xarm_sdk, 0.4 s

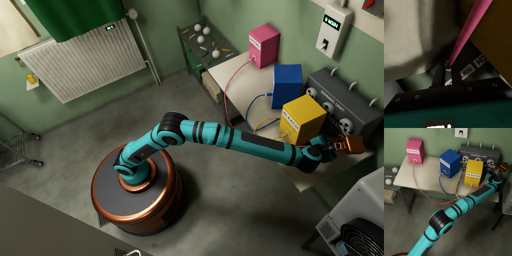R 1109 -278 852, 78 45 -43, -24 85 47, 14. Base. Camera 581 -788 1888, -6 59 -80, 97 -15 -19
arm.set_servo_cartesian([1108.5, -278.1, 852.4, 132.6, 50.5, 155.6])
arm.set_gripper_position(110)
base.move(0.0, 0.0, 0.0)

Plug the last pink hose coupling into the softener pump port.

arm.set_servo_cartesian([1121.8, -275.2, 852.3, 123.3, 44.2, 148.6])
arm.set_gripper_position(2)
